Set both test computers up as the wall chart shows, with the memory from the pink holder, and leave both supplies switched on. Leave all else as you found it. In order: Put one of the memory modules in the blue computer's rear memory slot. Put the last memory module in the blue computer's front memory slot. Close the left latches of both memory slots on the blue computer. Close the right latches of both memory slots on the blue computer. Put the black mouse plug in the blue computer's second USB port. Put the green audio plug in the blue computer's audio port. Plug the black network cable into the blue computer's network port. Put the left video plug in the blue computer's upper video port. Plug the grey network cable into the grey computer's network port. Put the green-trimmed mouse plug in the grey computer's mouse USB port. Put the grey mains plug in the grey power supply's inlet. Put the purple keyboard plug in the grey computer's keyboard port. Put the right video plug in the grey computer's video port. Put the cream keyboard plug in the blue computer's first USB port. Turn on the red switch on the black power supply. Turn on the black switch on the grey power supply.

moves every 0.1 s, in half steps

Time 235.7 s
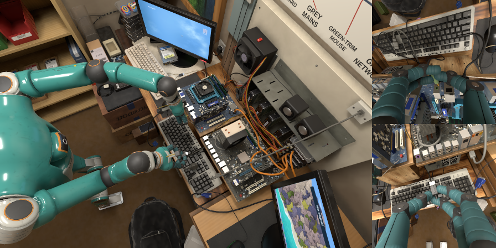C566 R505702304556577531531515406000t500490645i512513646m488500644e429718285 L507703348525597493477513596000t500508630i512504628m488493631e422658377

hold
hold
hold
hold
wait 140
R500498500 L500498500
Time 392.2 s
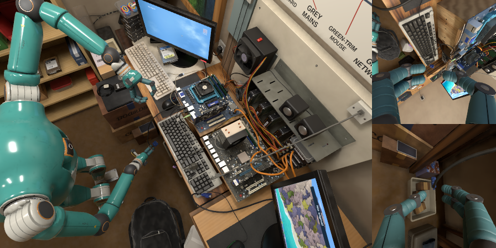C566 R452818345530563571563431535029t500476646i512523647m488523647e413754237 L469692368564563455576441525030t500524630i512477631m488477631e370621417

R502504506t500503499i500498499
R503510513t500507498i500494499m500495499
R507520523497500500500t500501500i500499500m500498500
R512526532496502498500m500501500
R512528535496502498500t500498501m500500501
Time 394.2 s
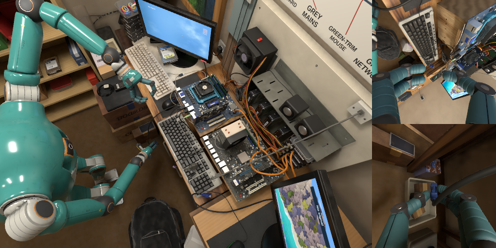C566 R457829357531566569562431537011t500485646i512513647m488513647e415752257 L469692368564563455577441525030t500524630i512477631m488477631e370621417

Rt500531481i500476487m500476487
Rt500539472i500469482m500469482
Rt500537473m500470483
Rt500536474
Rt500535475i500469482m500469483
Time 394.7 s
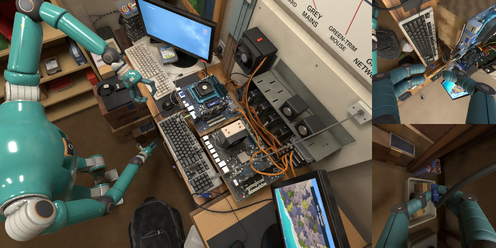C566 R457829357531566569562431537006t500489644i512512646m488512646e415752257 L469692368564563455576441525030t500524630i512477631m488477631e370621417

R501502501t500531480i500472485m500473485
Rt500526485i500476489m500477489
Rt500525486i500477489
hold
hold
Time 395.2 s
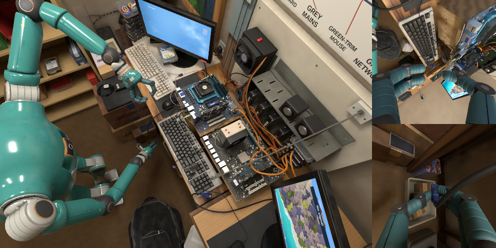C566 R457829357531566569562431537006t500489644i512512646m488512646e415752258 L469692368564563455576441525030t500524630i512477631m488477631e370621417

hold
R497494497
R495486491
R495478486
R493470483
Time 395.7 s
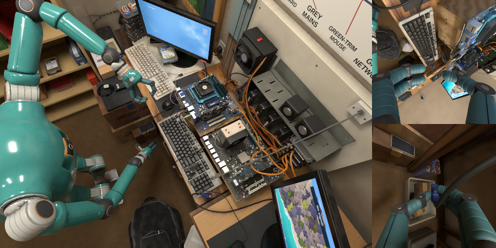C566 R456826356531566569562431537006t500489644i512512646m488512646e415753254 L469692368564563455576441525030t500524630i512477631m488477631e370621417

R491468481
R493468483t500527484i500476488m500476488
R494476487t500530481i500473486m500473486
R496486493t500533477i500470483m500470483
R497492497t500535476i500469482m500469483
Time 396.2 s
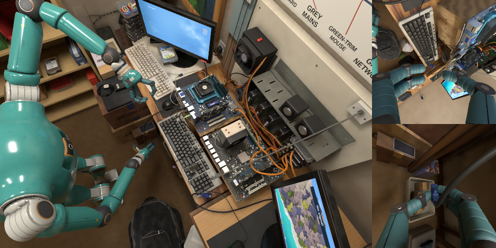C566 R454819352531566569562431537006t500489644i512512646m488512646e414754246 L469692368564563455576441525030t500524630i512477631m488477631e370621417

hold
Rm500469482
hold
R500500497
R501490492499500496500e502498487
R501480480498498489500
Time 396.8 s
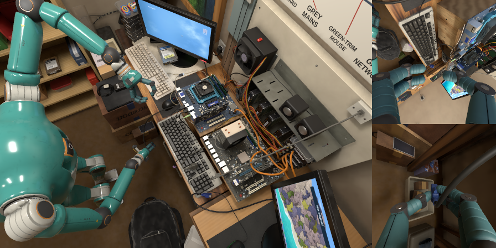C566 R454818351532565569561431537006t500489644i512512646m488512646e414754244 L469692368564563455577441525030t500524630i512477631m488477631e370621417

R499464463496494480500
R499448448493490471500
R503434434492488464500
R503426425491488460500
R502422424491488460500
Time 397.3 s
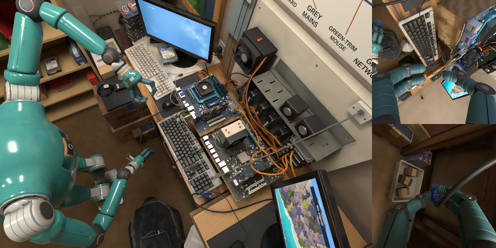C566 R455800333545558568532419549006t500489644i512512646m488512646e410753225 L469692368564563455576441525030t500524630i512477631m488477631e370621417

R503418428491488460500
R511416437490488458500
R519412449488490460500e519466440
R527406461487492461500e534464454
R533402468485492462500e539466466
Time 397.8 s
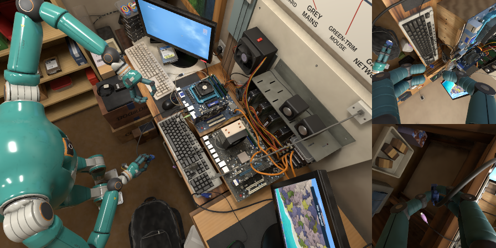C566 R460775318558547567495420560006t500489644i512512646m488512646e413744207 L469692368564563455576441525030t500524630i512477631m488477631e370621417

R536400474485494462500e543466473
R537400478485494462500
R538400480484494464500
R538400483484496464500
R539400492484496464500
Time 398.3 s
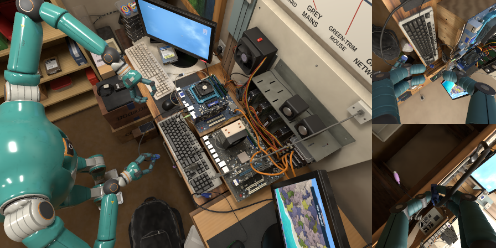C566 R471747312569535564466438570006t500489644i512512646m488512646e426733201 L469692368564563455576441525030t500524630i512477631m488477631e370621417

R540400502481498463500
R540402515480500462500e567466534
R541402525478500460500e572466546
R539404529477502462500e568466552
R541404531477502462500e565462555
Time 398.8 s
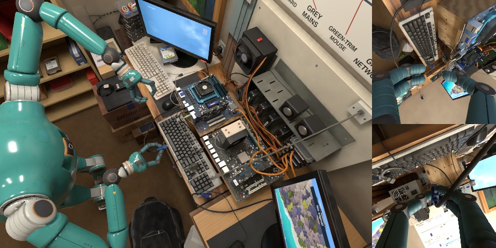C566 R482719318579521558449470580006t500489644i512512646m488512646e444724210 L469692368564563455576441525030t500524630i512477631m488477631e370621417

R543406537477502462500t500534477i500468481
R547412541477502462500
R551422546479504468500
R554436549480504472500
R554452546484504479500
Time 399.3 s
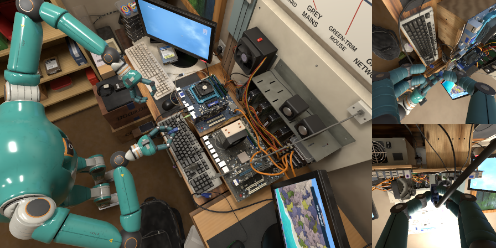C566 R497697330585507553447504585006t500489644i512512646m488512646e459712226 L469692368564563455577441525030t500524630i512477631m488477631e370621417

R553468542490502485500e525470537
R545484530e516478524
R537494521500500497500t500530482i500472484m500472485
R526498514t500525487i500476488m500476488
R516498510500500500500t500524487i500477488m500477488
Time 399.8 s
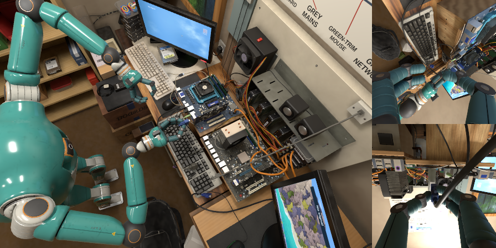C566 R506694336585504552448509585006t500489644i512512646m488512646e463708233 L469692368563563455577441525030t500524630i512477631m488477631e370621417

R507500505
hold
hold
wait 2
R504500502
R508500503
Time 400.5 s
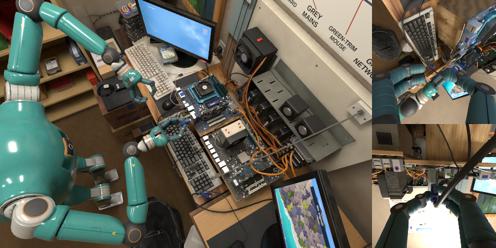C566 R508694337585505552448509585006t500488644i512512646m488512646e463708234 L469692368564563455576441525030t500524630i512477631m488477631e370621417

R511500506
R511500506
R510500505
R510500505
R510500505
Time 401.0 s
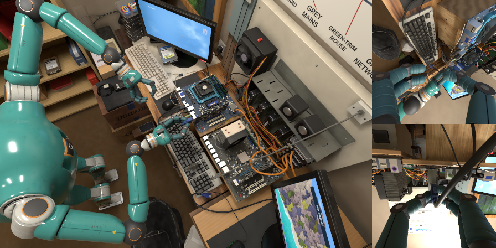C566 R510694338585505552448509585006t500488644i512512646m488512646e463707235 L469692368564563455576441525030t500524630i512477631m488477631e370621417

R510500505
R511498506t500526485i500475487m500476487
R515498508t500530482i500472485m500473485
R519498510t500533479i500470482m500470483
R523500511t500536474i500470483
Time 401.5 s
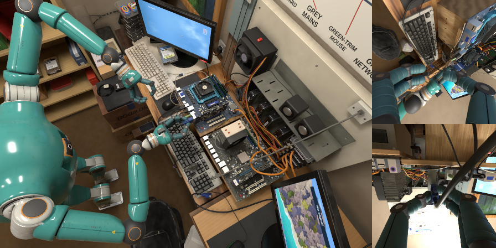C566 R511694339585505552448509585006t500489644i512511645m488512645e463707235 L468692368564563455576441525030t500524630i512477631m488477631e370621417

R528500513
R530500513t500535475
R533500513
R537500512t500531479
R506504500500500500500t500528481
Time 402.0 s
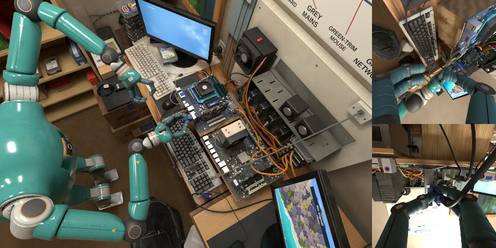C566 R512694341584504553446509584003t500495639i512514646m488517647e463707237 L468692368564563455576440525030t500524630i512477631m488477631e369621417

hold
hold
hold
hold
hold
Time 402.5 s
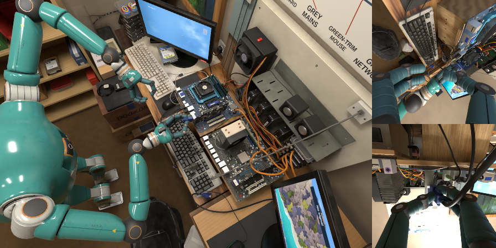C566 R511695341584504554446509584003t500495640i512513646m488517647e463708236 L469692368564563455576441525030t500524630i512477631m488477631e370621417

R502502496
R496502493
R496500496
Rt500527482i500470483m500467482
Rt500524486i500472486m500469485
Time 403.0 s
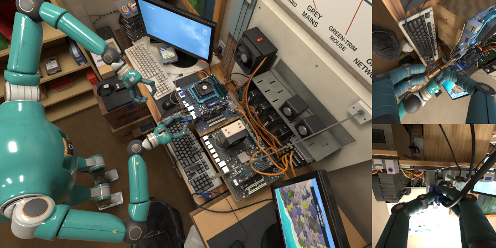C566 R511695340585505553447509584003t500495640i512513646m488516647e463708235 L469692368564563455576441525030t500524630i512477631m488477631e370621417

hold
R497500500t500524485
R496500498t500523486i500474487m500471486
R492500497t500520488i500477488m500474487
R489500494
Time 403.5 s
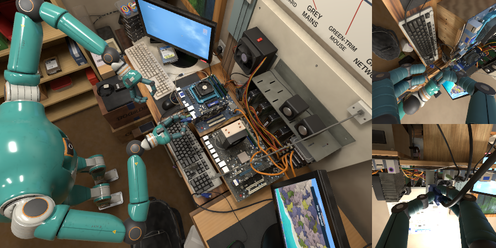C566 R510695339585505553447509584003t500494641i512513647m488516648e463708235 L469692368564563455576441525030t500524630i512477631m488477631e370621417

R488500492
R489500494
R490500495
hold
hold
hold
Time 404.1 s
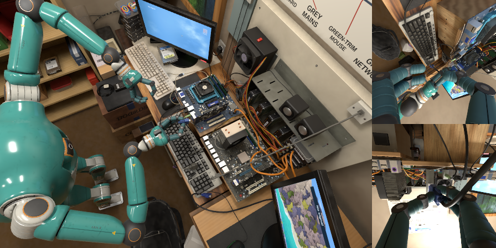C566 R507695338585505553447509584004t500494641i512513647m488516647e462709234 L469692368564563455576441525030t500524630i512477631m488477631e370621417

R501500499500494500500
R504498496499488499500
R507498493499480499500
R509498492497472497500
R512498489497470497500
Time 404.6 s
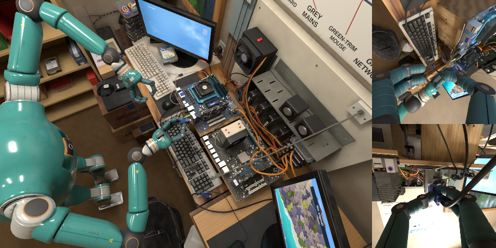C566 R508694337578504563437510577004t500494641i512513647m488516647e462705225 L469692368564563455576441525030t500524630i512477631m488477631e370621417

R510498491497472497500
R507498493499478499500
R506500495497484500500
R503500497499490499500
hold
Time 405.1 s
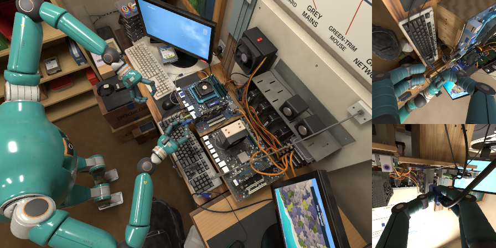C566 R510694335563505578423514562004t500494641i512513647m488516647e461698217 L469692368564563455576441525030t500524630i512477631m488477631e370621417

R500500500500500500500
hold
hold
R504498502
R508498503
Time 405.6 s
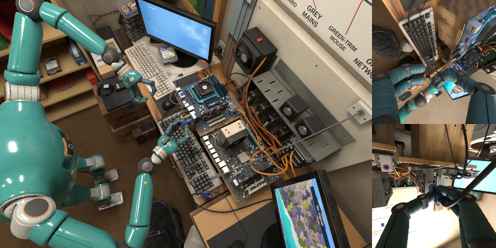C566 R511694335563505578423514562004t500494641i512513647m488516647e461698217 L469692368564563455576441525030t500524630i512477631m488477631e370621417

R510500505
R511500506
R511500506
R510500505
R510500505
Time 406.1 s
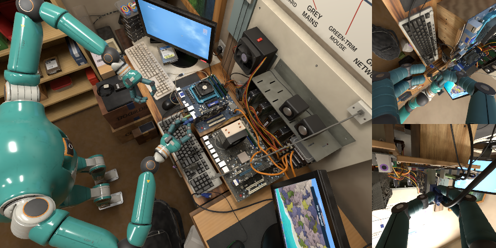C566 R513694337563505578423514562003t500494641i512513647m488516647e462698218 L469692368564563455576441525030t500524630i512477631m488477631e370621417

R500500500t500523486i500474486m500470485
Rt500524485i500472485m500469484
hold
hold
hold
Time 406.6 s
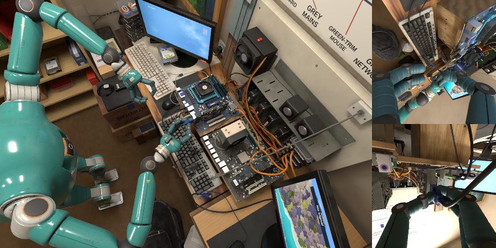C566 R513694337563505578423514562003t500494641i512513647m488516647e462698218 L469692368564563455576441525030t500524630i512477631m488477631e370621417

hold
Rt500522487i500475487m500472486
R506498500t500520489i500477488m500474487
R510498502
R513500502t500521487i500475487m500472486
R515500505t500525485i500472485m500469484
R518500505t500527481i500469482m500466481
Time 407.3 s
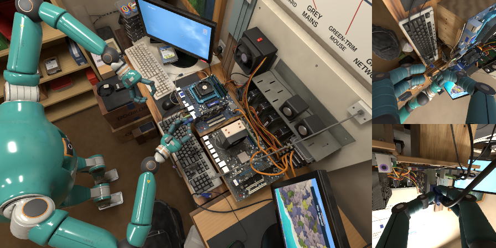C566 R513694337562505578422513561003t500495640i512513647m488516647e462698218 L468692368564563455576441525030t500524630i512477631m488477631e370621417

R521500506t500528480i500468481m500465480
R503500500t500528480
hold
R503500503500500500500
R504500502
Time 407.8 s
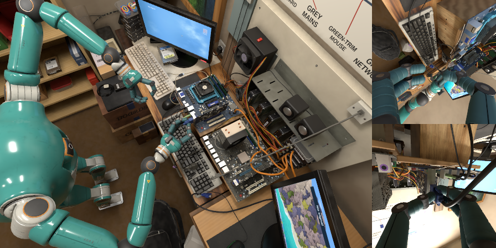C566 R513694337562505578422514561003t500495640i512513647m488517647e462698218 L469692368564563455576441525030t500524630i512477631m488477631e370621417

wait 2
R507500502500502500500
R510498502
R514498504
R517500504
R521500506
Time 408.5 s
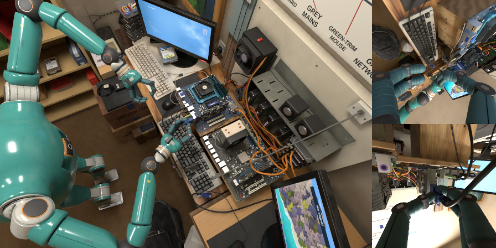C566 R513694337562505578422513561003t500495640i512514647m488517647e462698218 L468692368564563455576441525030t500524630i512477631m488477631e370621417

R524500506
R528498507
R531500508
R532500509
R535500509
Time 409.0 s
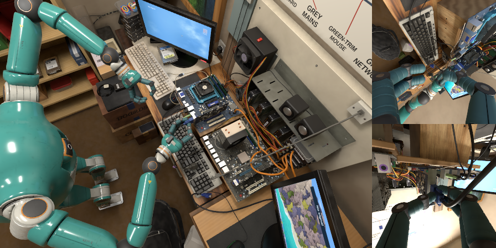C566 R514694337561505579421513560003t500496639i512515646m488518647e462698219 L468692368564563455576440525030t500524630i512477631m488477631e370621417

R505504503500500500500
R504502502500504500500
hold
hold
hold
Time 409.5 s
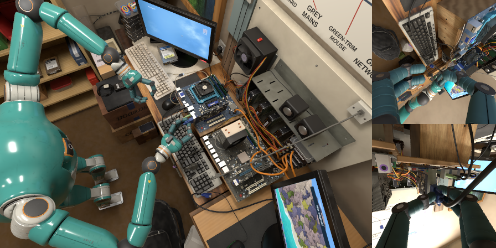C566 R514694337562505578422513561003t500496639i512514646m488517647e462698219 L469692368564563455576441525030t500524630i512477631m488477631e370621417

hold
R505500503499502499500
R503498500
R499498499
R496498496
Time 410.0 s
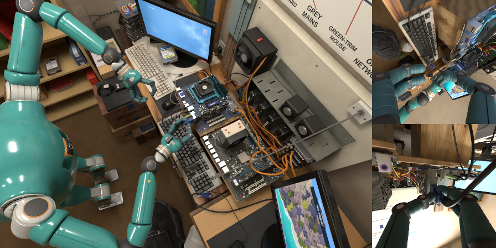C566 R514694337563505578422514561003t500496640i512514647m488517647e462698218 L469692369564563455577441525030t500524630i512477631m488477631e370621417

hold
hold
hold
R499500499
hold
hold
hold
R500500500
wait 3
Rt500527482i500468482m500464481
Rt500517490i500477488m500474487
Rt500495502i500497497m500494496
Rt500479505i500511500m500508499
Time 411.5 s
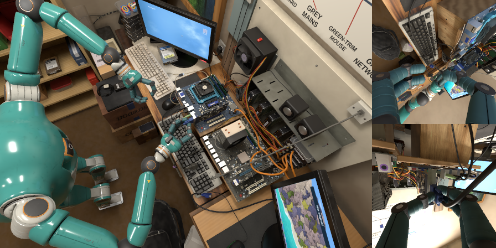C566 R513694337563505578422514562006t500493641i512514646m488518647e462698219 L469692368564563455576441525030t500524630i512477631m488477631e370621417

Rt500476505i500514500m500511499
Rt500478504i500516501m500511500
Rt500491501m500506500
Rt500499500i500503500m500501500
R500500500i500499500
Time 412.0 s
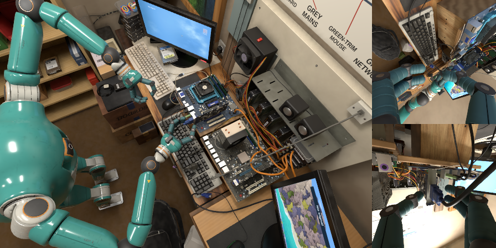C566 R514694337563505578422514562041t500471645i512529647m488528647e462698219 L469692368564563455576441525030t500524630i512477631m488477631e370621417

R496500496i500498500
R491496492i500498500
R486492491
R482488486
R477480480
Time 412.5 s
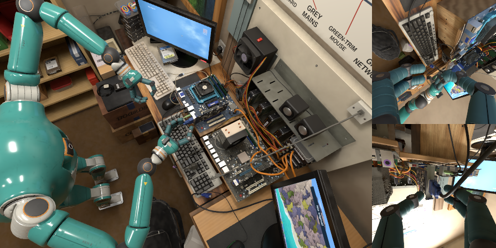C566 R510692334563505578423514562039t500472645i512527647m488527646e461697216 L469692368564563455577441525030t500524630i512477631m488477631e370621417

R475474472500502500500
R479476458499504499500
R488482441499506499500
R501496422499508496500
R510508409498512494500
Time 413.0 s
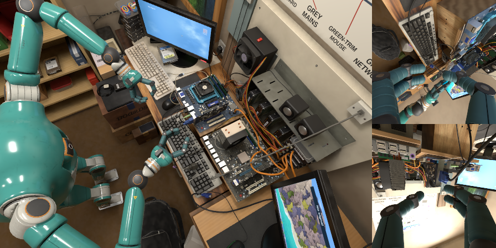C566 R507687320566504575426516565039t500472645i512527647m488527646e456691203 L469692368564563455576441525030t500524630i512477631m488477631e370621417

R520518402496516496500
R526524400495518494500
R530532401495518494500
R536538407495520494500e456488453
R542548415493524493500
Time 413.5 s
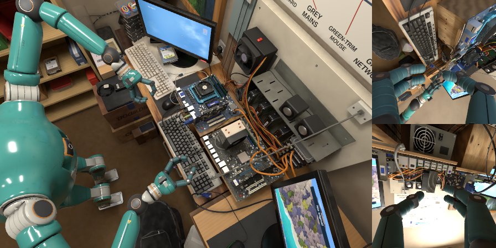C566 R515696291579504561440524576039t500472645i512527647m488527646e443687186 L469692368564563455576441525030t500524630i512477631m488477631e370621417

R549556425492526494500
R556568443492528494500
R560572463491528492500
R555572484492524494500
R548560497492520494500
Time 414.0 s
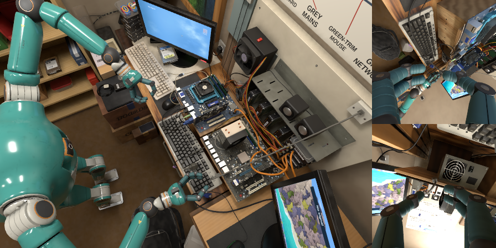C566 R530714279592502540462534586039t500472645i512527647m488527646e441700189 L469692368564563455576441525030t500524630i512477631m488477631e370621417

R534546505495516497500
R521528508496510498500
R510514505
R504502502500502500500
hold
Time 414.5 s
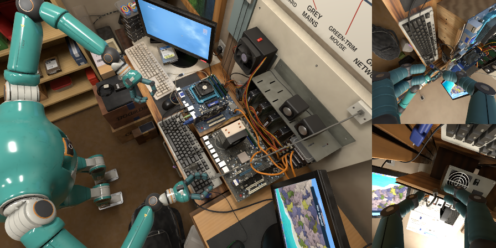C566 R534720280594502534468537587039t500472645i512527647m488527646e443708195 L469692368564563455576441525030t500524630i512477631m488477631e370621417

R499500501
R499500501501500501500t500504500i500496500m500496500
R503498503508500503500t500510500i500495500m500490500
R509494508518498505500t500504500i500495500m500495500
R518490514531496510500t500504500i500495500m500495500e505512512
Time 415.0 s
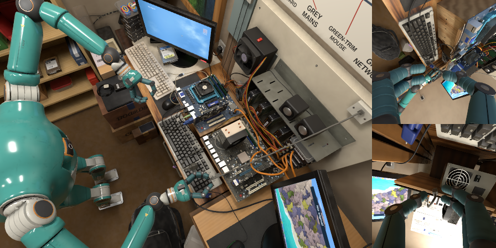C566 R535719280594502534467530589027t500478645i512523647m488521647e443709196 L469692368564563455576441525030t500524630i512477631m488477631e370621417

R523486517537496512500t500503500i500495500m500496500e507516517
R526484517533498511500t500504499i500497499m500497499e509516522
R526482514522498507500t500515494i500489496m500488496
R519484513511498504500t500505499i500496499m500496499
R511492506t500511496i500490497m500491497
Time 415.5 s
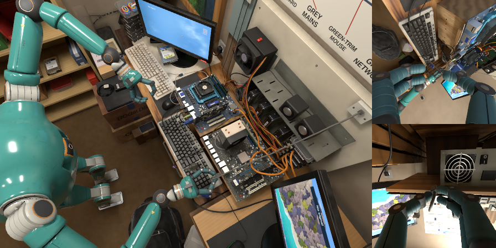C566 R542715285593500537463504593008t500488642i512514645m488512645e446712201 L469692368564563455576441525030t500524630i512477631m488477631e370621417

R505496503t500498503i500500502m500500502
Rt500494503i500504502m500500502
Rt500493503i500505502m500500503
Rm500497501
Rm500495500
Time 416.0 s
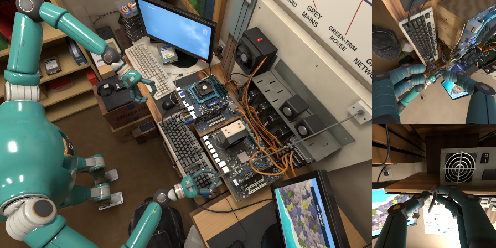C566 R542714285593500537463504593013t500483645i512517646m488511647e446712201 L469692368564563455577441525030t500524630i512477631m488477631e370621417

Rm500494500
Rm500495500
Rt500515494i500488496m500490495
Rt500503500i500497500m500498500
Rt500502501i500496501
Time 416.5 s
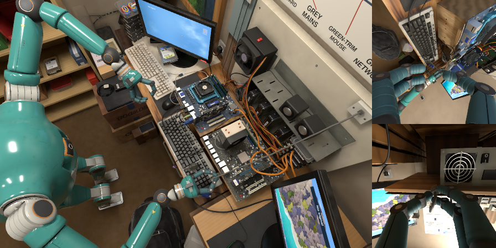C566 R542714285593500537463504593003t500488644i512514646m488502645e446712201 L469692368564563455576441525030t500524630i512477631m488477631e370621417

Rt500508497i500491497m500494498
Rt500524486i500480490m500481489
Rt500535473i500470482m500472480
Rt500532476m500477483
Rt500531478i500468481m500479485
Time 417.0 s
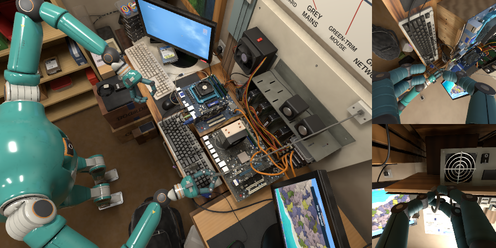C566 R542714285593500537463504593000t500494641i512515646m488492640e446712201 L469692368564563455576441525030t500524630i512477631m488477631e370621417

Rt500529481i500466481m500481488
Rt500528482i500465480
hold
R493500495
R485500492
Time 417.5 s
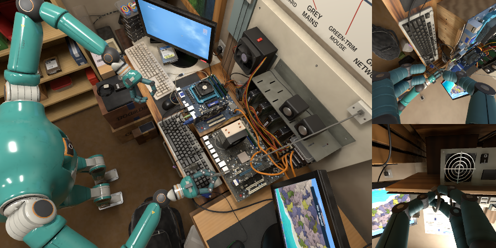C566 R541715284593501537463504593000t500494641i512515647m488491641e446712201 L469692368564563455577441525030t500524630i512477631m488477631e370621417

R474500486
R467500484t500530479i500467482m500483487
R471502485
R477506489
R483508493
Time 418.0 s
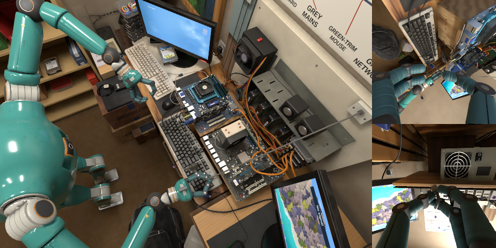C566 R536713281593500537463504593000t500494642i512515647m488492641e443710196 L469692369563563455577441525030t500524630i512477631m488477631e370621417

hold
hold
R489504502506498500500
R485496508514496501500
R487490512525490504500
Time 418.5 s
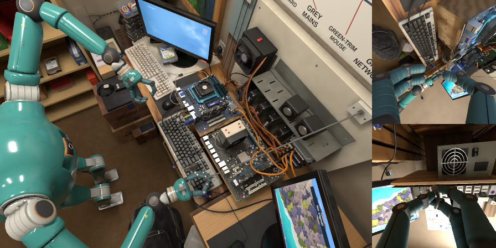C566 R535712282593499538462499593000t500494642i512515647m488492641e442711196 L469692368563563455577441525030t500524630i512477631m488477631e370621417

R490484516535486506500
R499478517543482510500
R509476516549480510500
R513478512546482510500
R514484509538484509500
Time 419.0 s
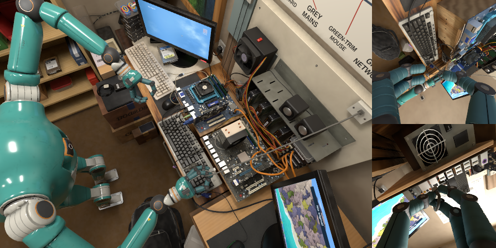C566 R536706287585489551449458576000t500495641i512515647m488492641e439720199 L469692368563563455577441525030t500524630i512477631m488477631e370621417

R512488505528486507500
R507492502518492505500
R503496500
hold
hold
